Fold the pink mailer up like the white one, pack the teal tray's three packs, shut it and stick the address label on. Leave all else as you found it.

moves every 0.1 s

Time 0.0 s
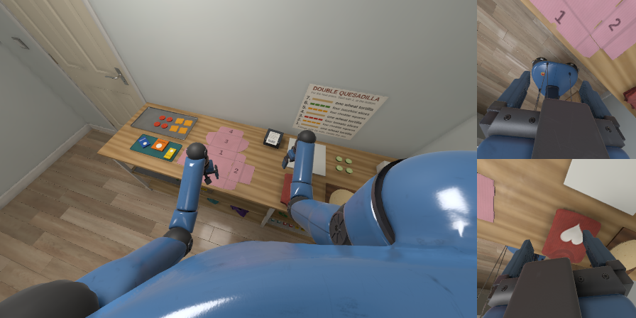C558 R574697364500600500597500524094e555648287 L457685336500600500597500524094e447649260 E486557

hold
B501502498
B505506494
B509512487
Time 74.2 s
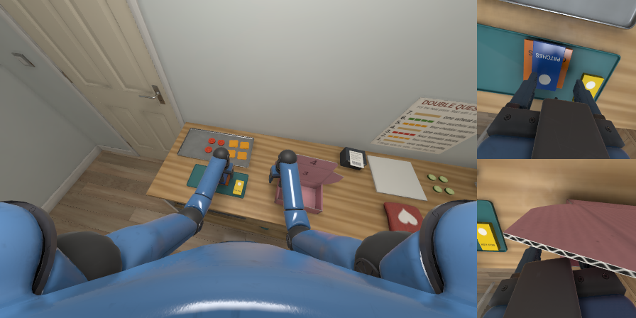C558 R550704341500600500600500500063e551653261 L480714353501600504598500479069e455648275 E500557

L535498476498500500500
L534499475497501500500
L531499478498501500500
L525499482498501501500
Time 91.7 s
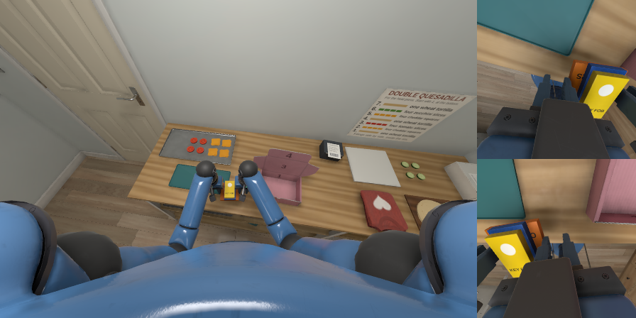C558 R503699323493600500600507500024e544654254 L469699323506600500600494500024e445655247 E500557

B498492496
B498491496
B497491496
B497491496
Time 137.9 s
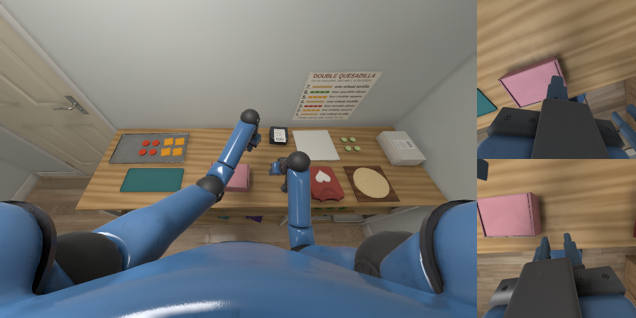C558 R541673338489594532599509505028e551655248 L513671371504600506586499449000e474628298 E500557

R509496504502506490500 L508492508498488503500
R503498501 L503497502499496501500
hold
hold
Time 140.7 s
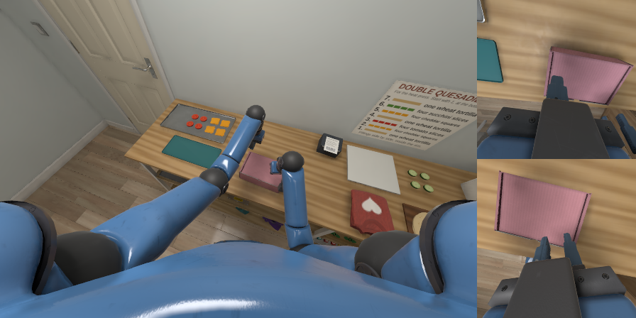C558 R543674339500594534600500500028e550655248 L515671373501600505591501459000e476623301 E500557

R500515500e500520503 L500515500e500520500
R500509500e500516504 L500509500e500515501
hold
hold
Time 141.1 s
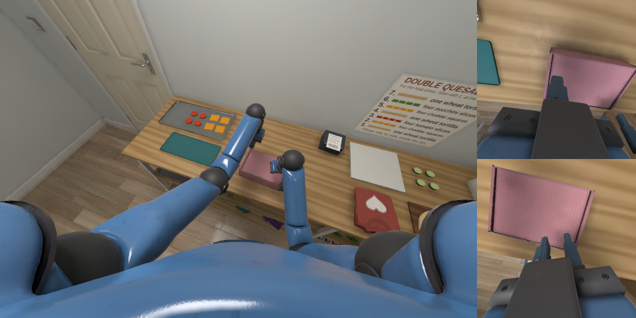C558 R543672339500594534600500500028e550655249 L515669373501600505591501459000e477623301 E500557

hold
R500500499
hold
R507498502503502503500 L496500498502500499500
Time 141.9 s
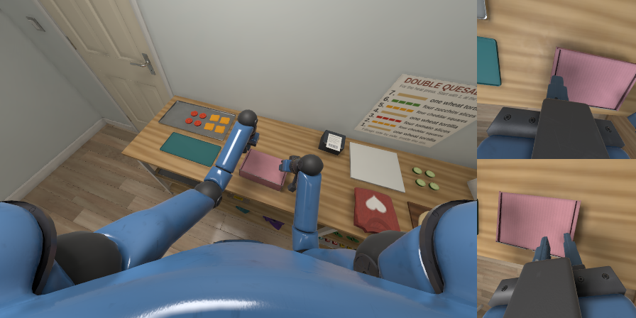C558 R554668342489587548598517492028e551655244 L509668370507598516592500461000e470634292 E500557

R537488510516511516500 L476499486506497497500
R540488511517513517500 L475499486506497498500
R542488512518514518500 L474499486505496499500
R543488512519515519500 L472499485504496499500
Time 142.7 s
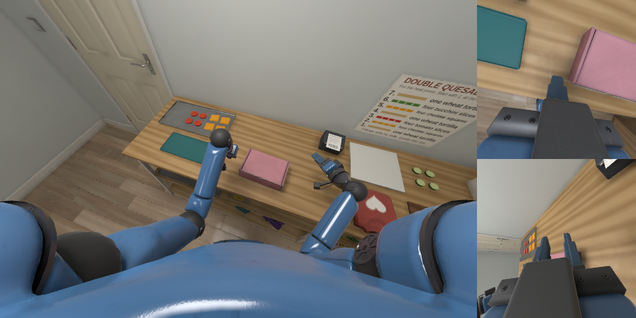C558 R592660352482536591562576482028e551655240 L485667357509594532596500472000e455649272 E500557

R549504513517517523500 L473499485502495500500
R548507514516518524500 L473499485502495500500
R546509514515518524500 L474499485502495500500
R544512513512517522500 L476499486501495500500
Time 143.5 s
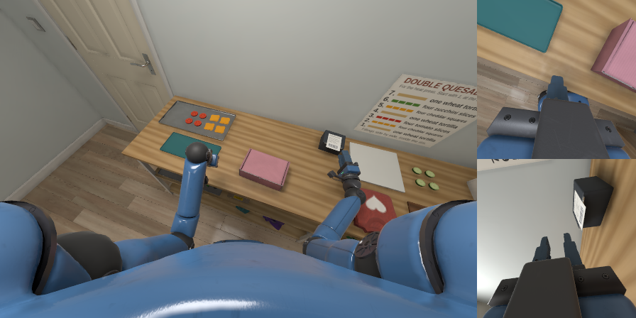C558 R632669363515503599505600496028e565653253 L464666344503593537599502486000e447654256 E500557

R520527513494501506500 L494499497
R510529511494500506500
R504529510494499506500
R501522507495499504500
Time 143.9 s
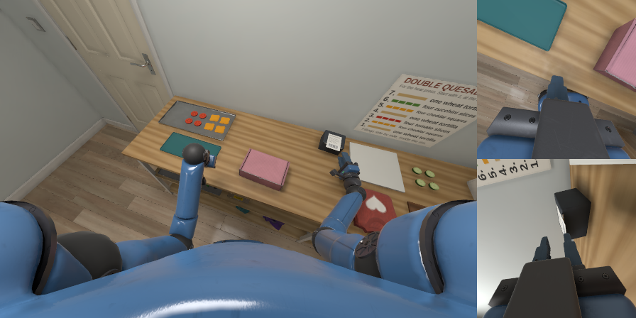C558 R638682368514513598495599488028e572650260 L462666344503593537599501488000e446654256 E500557

R500510503
hold
hold
hold
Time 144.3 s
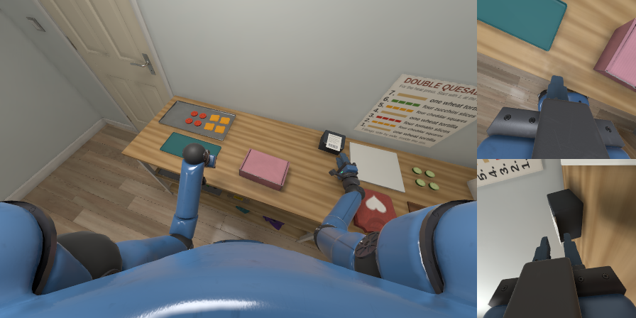C558 R638684369514515598494599486028e574650261 L463666344503593537599501488000e447654256 E500557

hold
R499501510500501501500
R498503520
R500504525
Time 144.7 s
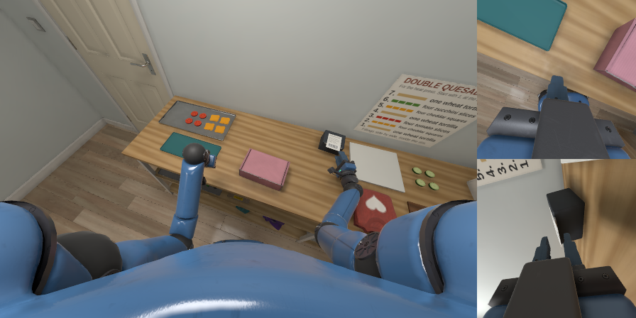C558 R638685374515515598493599486028e575649264 L463666344503593537599501488000e447654256 E500557

R502504525
R503503523
R503502518
R502501510
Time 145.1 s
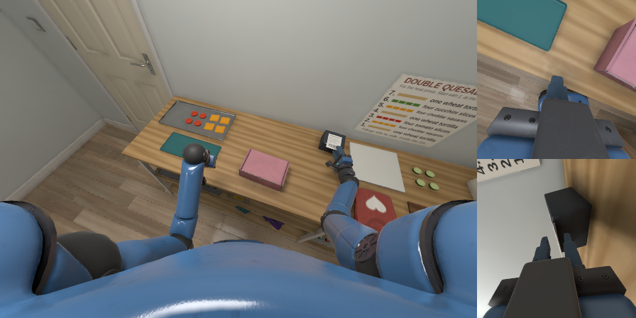C558 R639686383515515598493599486028e581644273 L463666344503593537599501488000e446654256 E500557

hold
hold
hold
hold
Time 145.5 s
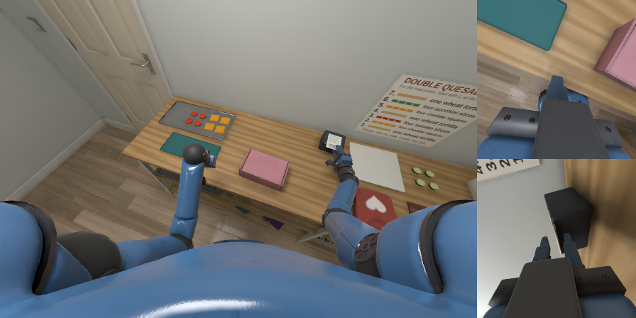C558 R639686384515515598493599486028e581643274 L463666344503593537599501488000e447654256 E500557

hold
hold
R500500499
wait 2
R500500500
hold
R500500500500500500472
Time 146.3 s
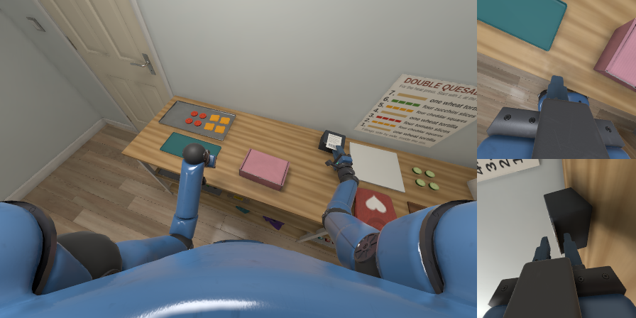C558 R639687384515515598493599486028e581643274 L463666344503593537599501488000e446654256 E500557

hold
hold
hold
hold
hold
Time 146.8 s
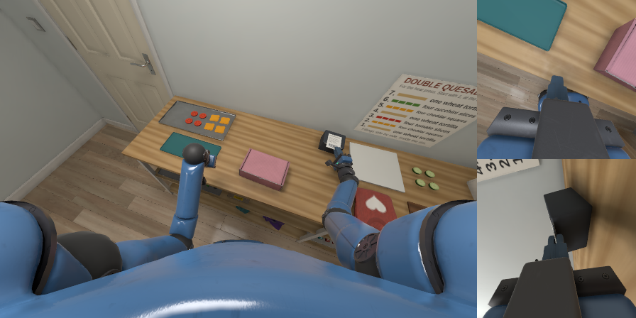C558 R639686384515515598493599486001e582643274 L463666344503593537599501488000e447654256 E500557

hold
hold
hold
L500500500
hold
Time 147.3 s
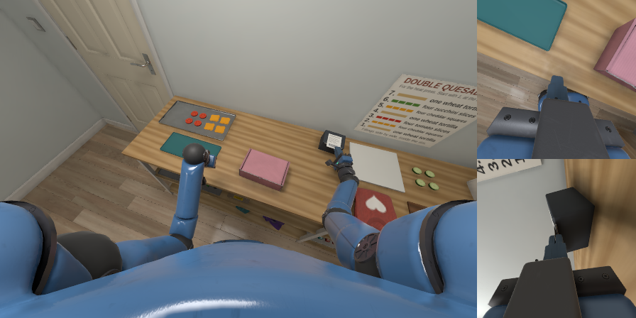C558 R639686384515514598494599487000e582643274 L463666344503593537599501488000e447654256 E500557

hold
R500500500
R500496499
R500490497
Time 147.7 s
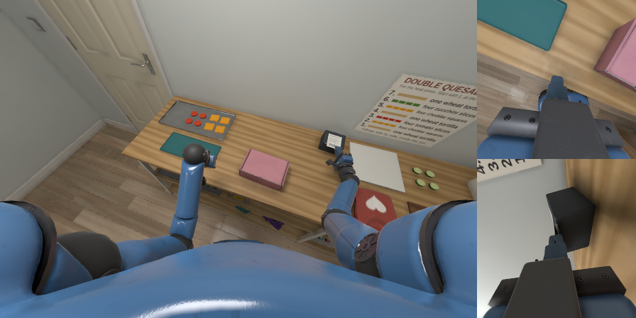C558 R639685384515515598493599486000e581644273 L462666344503593537599501488000e446654255 E500557

R499483494
R499470495504500497500
R496460498508500493500
R485461496508500492500
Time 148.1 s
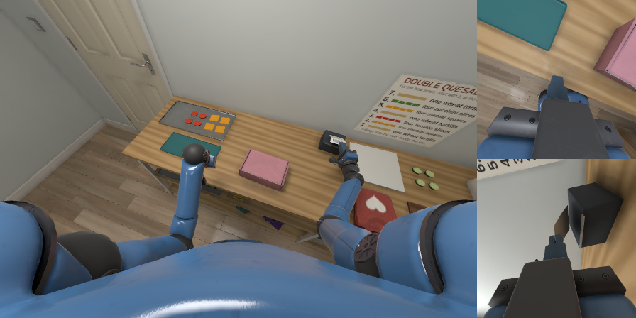C558 R638671382516507598500600493000e577647269 L463666344503593537599501488000e447654256 E500557

R472468491508500493500
R462478486507502496500
R455487483505505498500
R452492482504506499500
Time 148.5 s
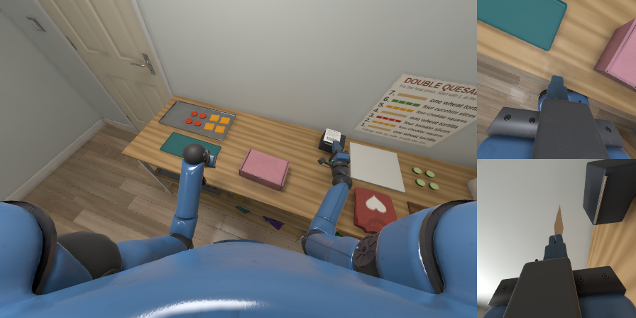C558 R621663376521498598505600501000e563653257 L462666344503593537599501488000e446654256 E500557

R452493482503505500500
R452494482502504501500
R452494482502504502500
R452494482501503503500
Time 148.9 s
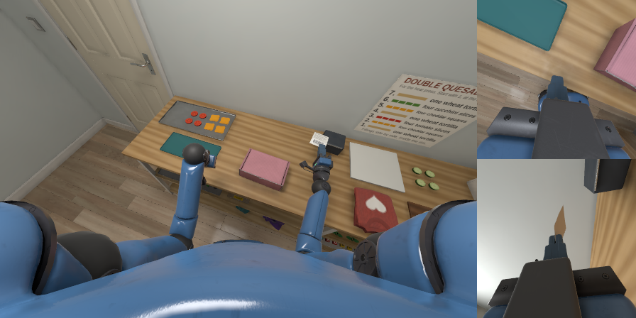C558 R599660368528496596503600503000e551655241 L463666344503593537599501488000e446654256 E500557

R452494482501501503500
R453496482500500502500
R454499483499499503500
R455501484498498503500
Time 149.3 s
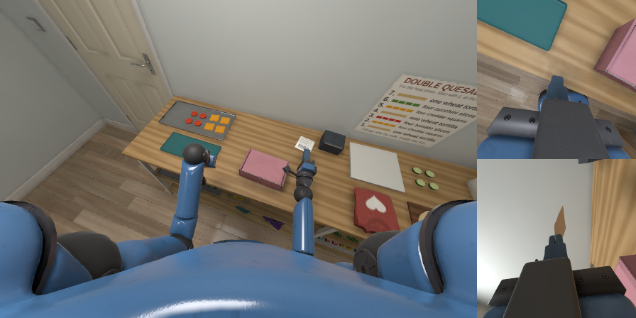C558 R578659360528498596498600502000e548654227 L463666344503593537599501488000e447654256 E500557

R456504484496498503500
R457505484496497503500
R458505485497497502500
R460505486497497501500
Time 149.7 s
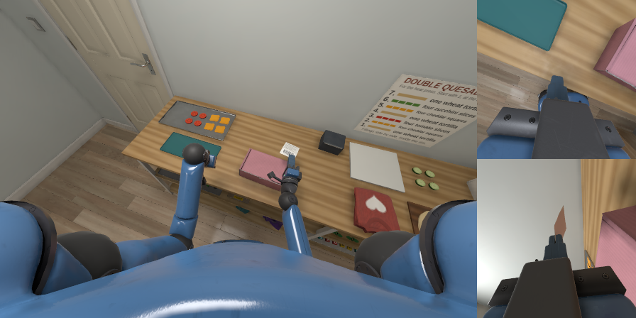C558 R559662353524505597495600496000e553652218 L463666344503593537599501488000e447654256 E500557

R462505486496496501500
R464505487496495502500
R466505488496496501500
R468505489497496501500
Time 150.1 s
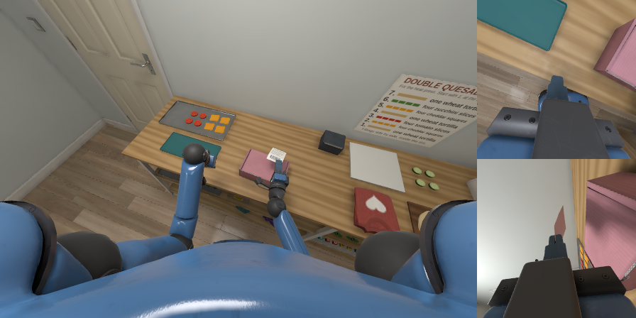C558 R544664347519511598494599490000e560651215 L463666344503593537599501488000e446654256 E500557

R470504489497496501500
R473503490497496500500
R478503492498497500500
R487502495
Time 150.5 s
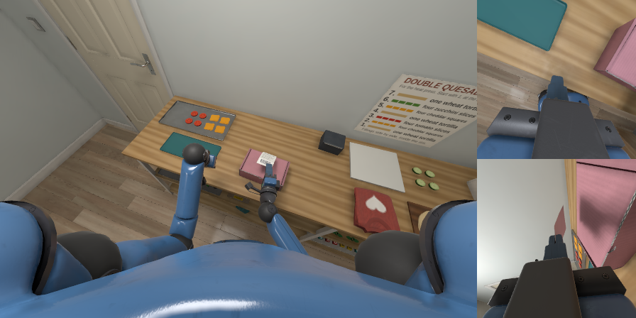C558 R533665343514515598493599486000e565651217 L463666344503593537599501488000e447654256 E500557

hold
hold
hold
hold
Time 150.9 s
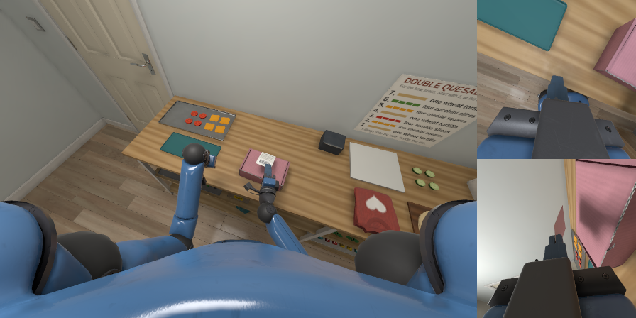C558 R533665343514515598493599486000e566651217 L463666344503593537599501488000e447654256 E500557

hold
R500499501
hold
hold
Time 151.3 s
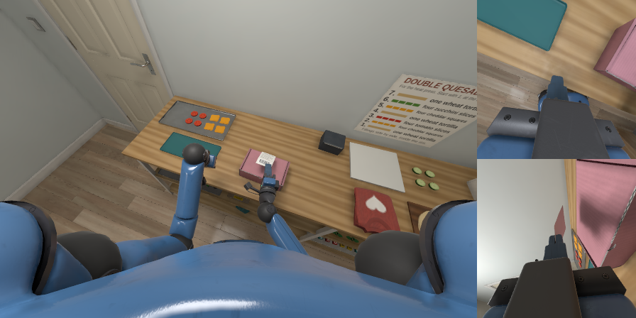C558 R533665343514515598493599486000e565651217 L463666344503593537599501488000e447654256 E500557

hold
R500501500 L511502506498502501500
R500503500 L523503513496504501500
R501505501 L530504518495504501500
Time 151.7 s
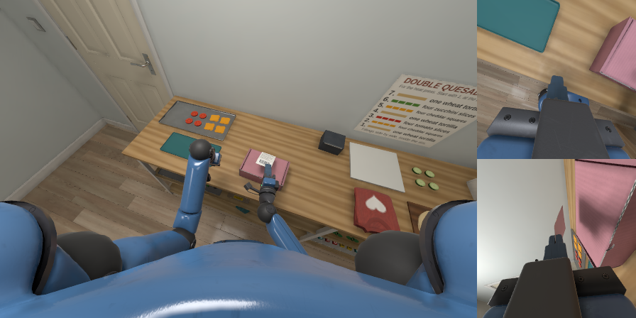C558 R533666343514515598493599486000e566651218 L469667348503594533599502484000e449653260 E500557

R502506501499499500500 L534505520495505501500
R502506501 L537505521494506501500
R501506500500500500500 L539505522493506502500
R500506501 L540506523493506502500
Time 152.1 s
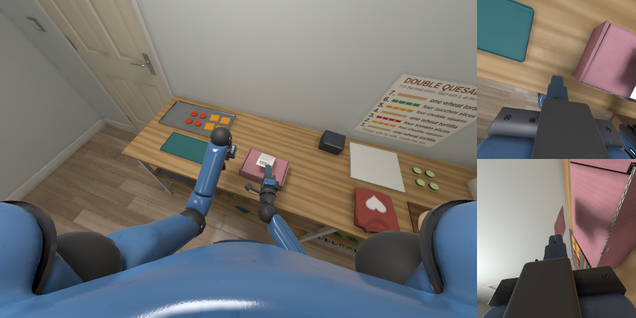C558 R533669344513515598493599486000e565651217 L486670357503597523597503475000e456648274 E500557

R501506501 L541506523493506501500
R502506501 L541506523493506501500
R501506501 L539505523494506501500
R501506501 L537505521494506501500
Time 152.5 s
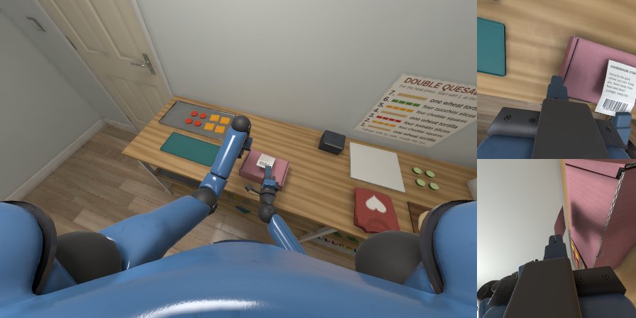C558 R534672344513515598493599486000e564651217 L503673367502599512594502466000e467637289 E500557

R501505500 L535505520495505501500
R501504500 L531504518495505500500
R500504500 L525503514496504500500
L514501508498502500500
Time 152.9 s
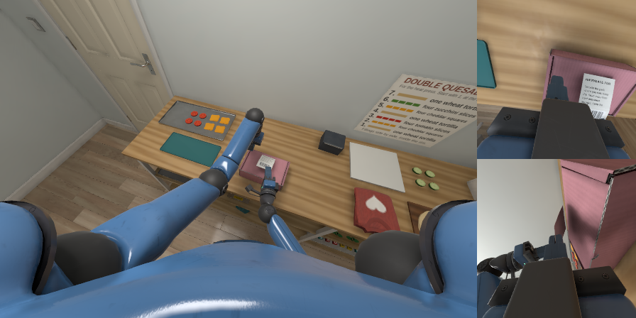C558 R534674344513515598493599486000e564651218 L516674374501600505592501460000e476624301 E500557

R499500500500499500500
hold
hold
L500500500
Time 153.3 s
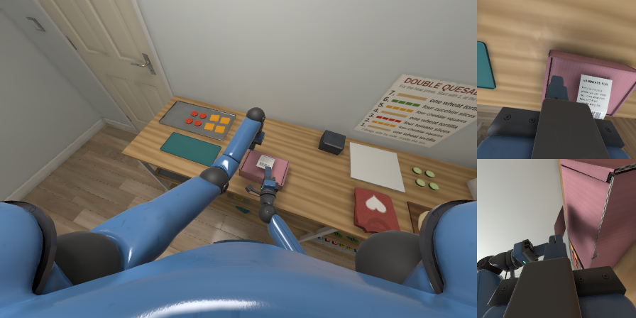C558 R534674344512515598494599486000e564651218 L516674374502600505592500460000e477623302 E500557

R501500500
R500504499
R499511498500501500500
R499515498 L508501496
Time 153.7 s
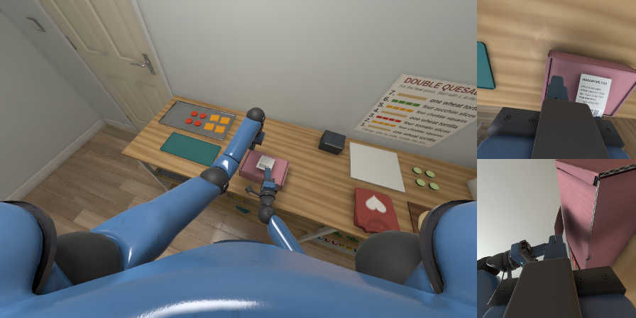C558 R534677344513515598493599486000e564651218 L517675374502600505592500460000e477623302 E500557

R499515499 L524502489
R500514499 L538504483500501500500
R500512499 L545506478
R501509500 L539514481
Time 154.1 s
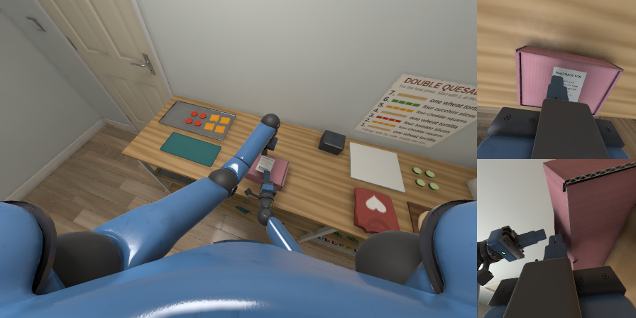C558 R533683344513515598493599486000e563651219 L533677367502600505591500459000e484621299 E500557

R500506500 L524527488
R499504500 L510528495
L502518499
L500508500
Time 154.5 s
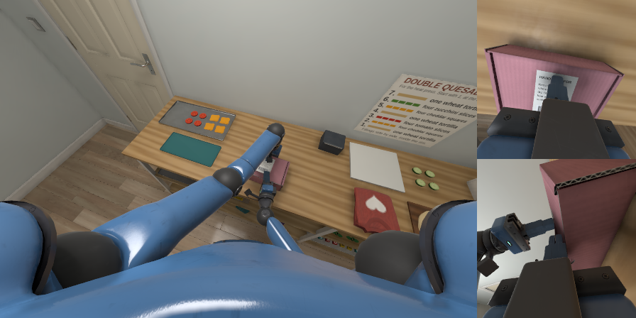C558 R534684344514515598493599486000e563652220 L538686364502600505591500460000e488618299 E500557

L500506500
R500500500
hold
hold
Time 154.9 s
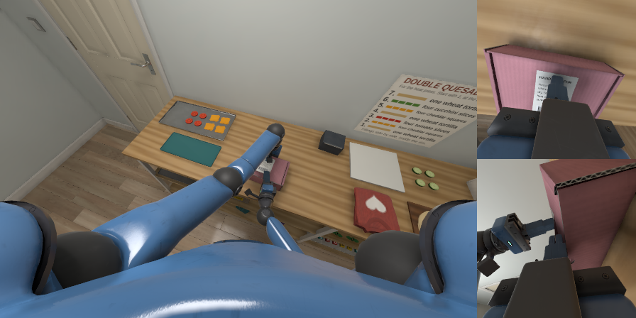C558 R534684344514515598493599486000e563652220 L538687365502600505591500459000e488618299 E500557

R500499500500500500517
R500498500
R500496500
R500495498
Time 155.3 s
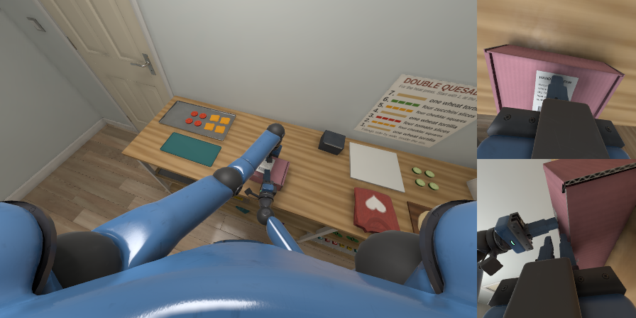C558 R534682344514515598493599486017e563652220 L538687365502600505591500459000e488618300 E500557

R499497490
R498497482
R497496478 L500500500
R499494477 L499496498
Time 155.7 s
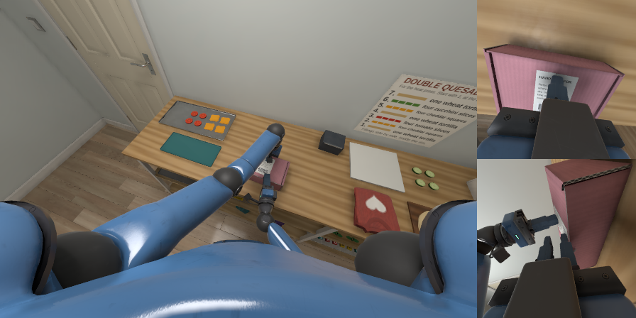C558 R533681336514515598493599486017e568650216 L538686364502600505591500459000e488618299 E500557

R508491478 L495491489
R517489478 L490490479
R520488476 L489498477
R521487476 L491507482
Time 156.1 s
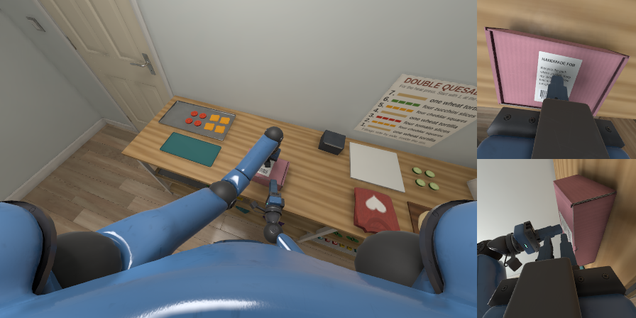C558 R540676326513515598493599486017e576645208 L534685357502600505591500460000e484628292 E500557

R522488477 L495511491
R522489478 L499511498
R521489479 L500507501
R520490480
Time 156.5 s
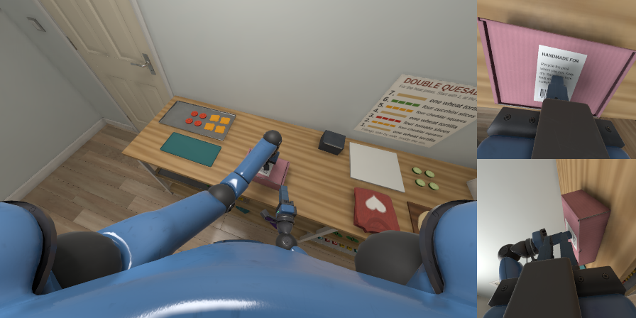C558 R549671316513515598493599486017e579637195 L534687355502600505591500460000e483630290 E500557

R512494488 L500501499
R504498497 L499496497
L495492489
L491492481
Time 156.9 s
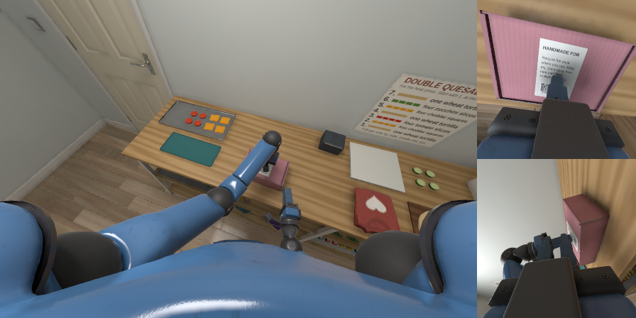C558 R551670313513515598493599486017e578634189 L532685351502600505591500460000e481632287 E500557

L491499480
L493505484
L496510492
L499511498
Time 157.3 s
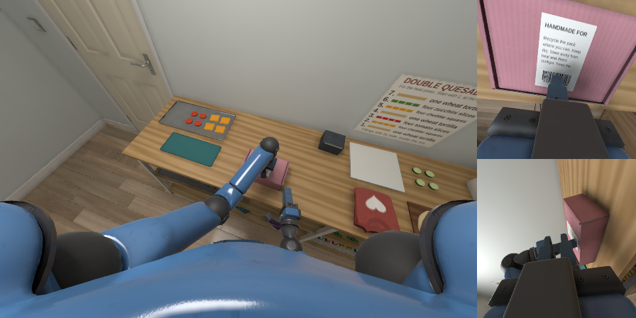C558 R551670314514515598493599486017e578634190 L530687346502600505591500459000e478638283 E500557

L500507501
L500504500
L500498501
L500491500
L500490501
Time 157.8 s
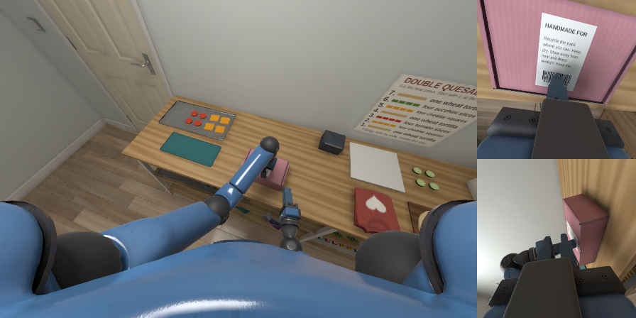C558 R551670314514515598493599486017e578634189 L529686346502600505591500459000e478637282 E500557

hold
hold
hold
R500500500500500500533 L496486503500500500540
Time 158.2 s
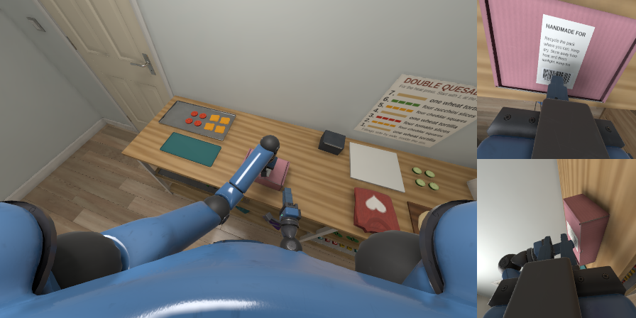C558 R551670314514515598493599486017e578634190 L529685346502600505591500460000e478637283 E500557

L489473507500500500540
L476475515500500500540
L464482522500500500540
L459486526500500500535
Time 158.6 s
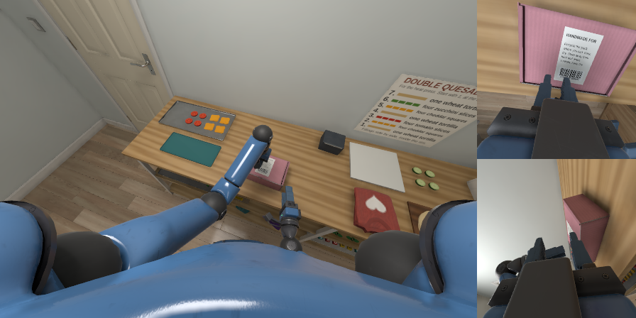C558 R551670314514515598493599486050e578634190 L519675353502600505591500460029e474637286 E500557

L459489526
L462491523
L469492519
L483495511
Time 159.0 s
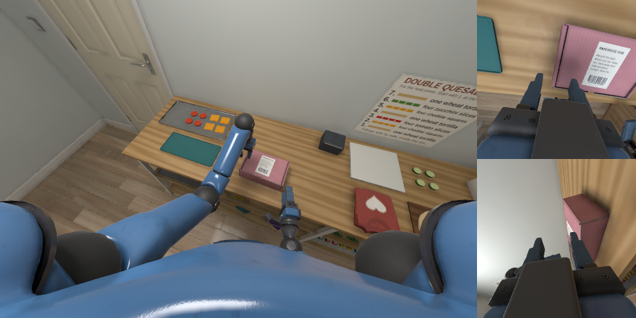C558 R551670314514515598493599486050e579634189 L503670363503600505591500460050e468636291 E500557

L495498503
hold
hold
L500500500
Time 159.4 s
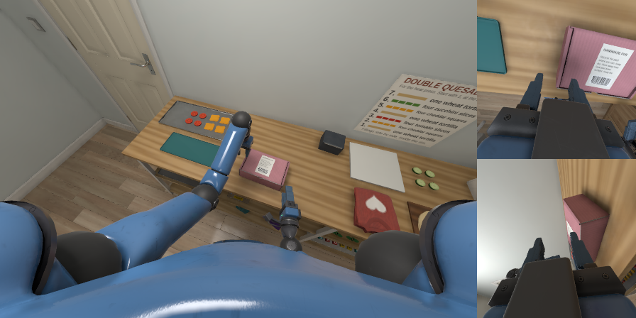C558 R551670314514515598493599486050e578634190 L502670364502600505591500460050e468635292 E500557

hold
hold
hold
R500500500
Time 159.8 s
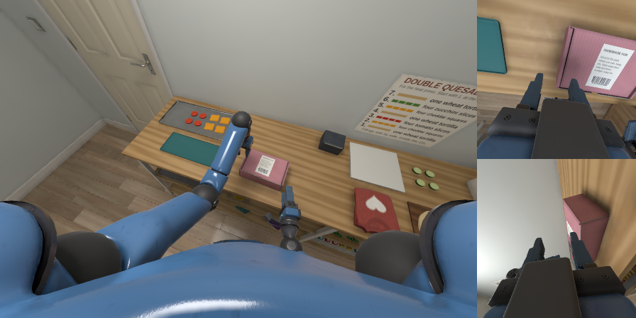C558 R551670314514515598493599486050e578634190 L502670364502600505591500460050e468635292 E500557

hold
hold
hold
hold
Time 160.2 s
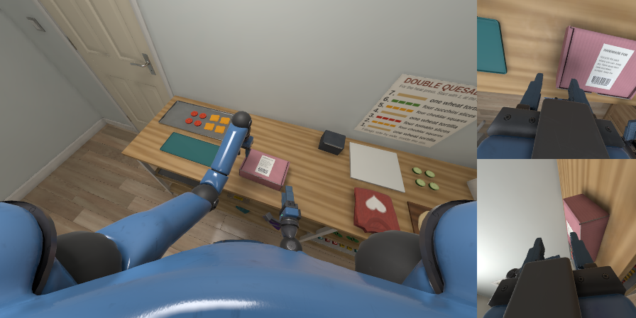C558 R551670314514515598493599486050e578634190 L502670364502600505591500460050e468635292 E500557

done
